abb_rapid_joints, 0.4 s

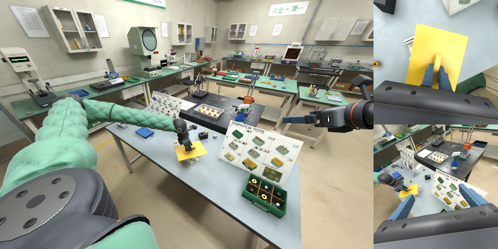R joints 50 29 -25 132 -121 89 16, 673 -60 526, 56 63 -54, 76 -65 4, 110. L joints 85 76 -107 124 -109 54 15, 629 377 150, 26 -20 -95, -62 -79 0, 13. Torso joints 781. Base. Camera 134 55 757, 67 47 -57, 57 -82 0
T_ROB_R: MoveAbsJ [50.3,29.1,-25.4,132.2,-120.8,89.5,16.5], vmax, fine, tool0;
T_ROB_R: g_MoveTo 110.0;
T_ROB_L: MoveAbsJ [85.2,75.8,-106.8,123.9,-108.7,54.3,14.6], vmax, fine, tool0;
T_ROB_L: g_MoveTo 13.4;
Set_torso [780.7];
Set_base [0.0,0.0,0.0];

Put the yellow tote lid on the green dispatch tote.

T_ROB_R: MoveAbsJ [50.3,29.0,-25.4,132.2,-120.8,89.5,16.6], vmax, fine, tool0;
T_ROB_L: MoveAbsJ [84.2,66.1,-106.5,124.8,-109.6,54.7,13.3], vmax, fine, tool0;
T_ROB_L: g_MoveTo 0.2;
